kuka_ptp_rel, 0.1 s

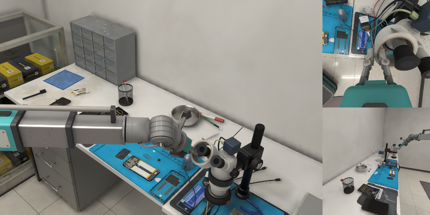R joints 4 114 114 27 -57 107, 875 12 308, 57 34 -75, 76 -56 33, 7. Torso joints 708. Camera 683 -737 1016, 9 81 -58, 100 -9 3

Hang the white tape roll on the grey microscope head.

PTP_REL {A1 -0.11, A2 2.1, A3 2.1, A4 -0.57, A5 -0.69, A6 -0.01}
GRIP(0.0)
SET_torso({t1 -1.5})
